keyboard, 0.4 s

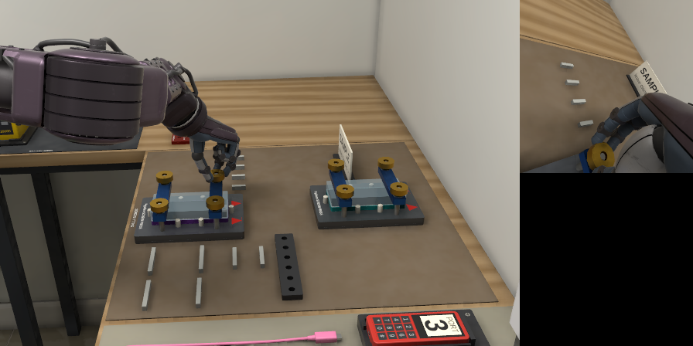R -84 472 875, 0 100 0, 75 0 66, 16, tips 6 25 103, 22 52 105, 4 57 105, -8 34 49, -18 34 44. Base. Camera 537, -1 48 88, 100 2 0

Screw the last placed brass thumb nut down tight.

> d1 w1 e8 x15 thumb 3 1 0 middle 0 -1 -1 ring 0 1 -1
